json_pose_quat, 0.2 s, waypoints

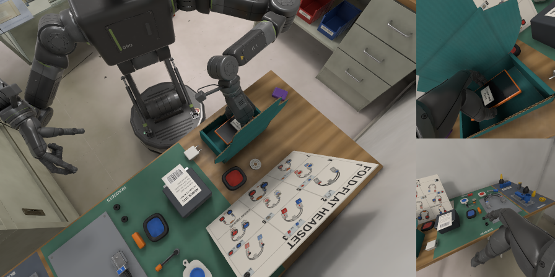R 420 -293 988, 30 64 -71, 91 -42 0, 96, tips 15 -12 123, 24 105 124, 6 106 125, -10 40 66, -22 39 60. L 502 200 868, 0 0 -100, -96 -26 0, 65, tips 17 -10 124, 24 -90 125, 6 -91 125, -10 -43 56, -22 -42 51. Base. Camera 759 -18 1581, -33 13 -94, 42 91 -2
{"right": {"position": [0.420, -0.293, 0.988], "rotation": [0.207, -0.779, -0.497, -0.323], "gripper": 0.096, "thumb": [0.015, -0.012, 0.123], "index": [0.024, 0.105, 0.124], "middle": [0.006, 0.106, 0.125], "ring": [-0.010, 0.040, 0.066], "little": [-0.022, 0.039, 0.060]}, "left": {"position": [0.502, 0.200, 0.868], "rotation": [0.000, 0.795, -0.607, -0.002], "gripper": 0.065, "thumb": [0.017, -0.010, 0.124], "index": [0.024, -0.090, 0.125], "middle": [0.006, -0.091, 0.125], "ring": [-0.010, -0.043, 0.056], "little": [-0.022, -0.042, 0.051]}, "base": [0.000, 0.000, 0.000]}

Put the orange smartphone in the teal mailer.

{"right": {"position": [0.420, -0.292, 0.988], "index": [0.023, 0.106, 0.124], "little": [-0.021, 0.038, 0.060]}, "left": {"position": [0.501, 0.201, 0.833], "rotation": [0.001, 0.794, -0.607, -0.002], "gripper": 0.050, "thumb": [0.017, -0.029, 0.122], "index": [0.023, -0.078, 0.125], "middle": [0.006, -0.084, 0.125], "ring": [-0.011, -0.042, 0.056]}}
